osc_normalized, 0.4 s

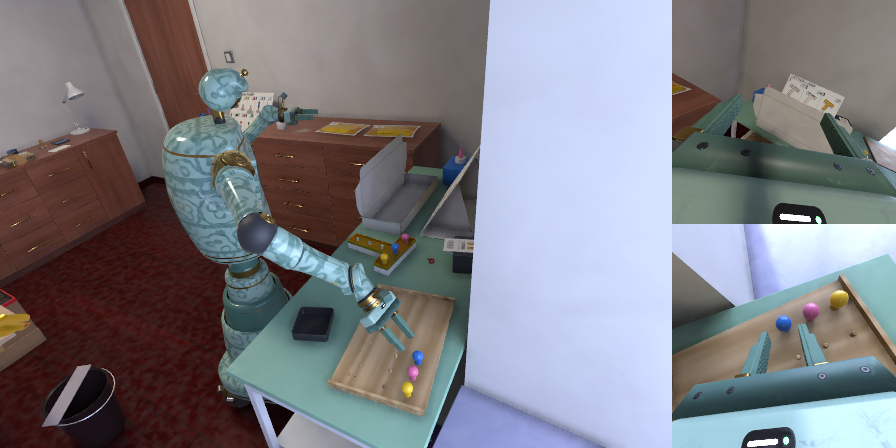R 373 -680 74, 41 -57 -71, -82 -58 0, 40. L 462 409 397, 89 -44 -7, -44 -90 7, 110. Base. Camera 81 -1339 882, 20 83 -52, 95 -30 -13

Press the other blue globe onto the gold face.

[0.053, -0.067, -0.089, 0.000, 0.000, 0.000, 0.28, 0.000, 0.000, 0.000, 0.000, 0.000, 0.000, -1.00, 0.000, 0.000, 0.000]
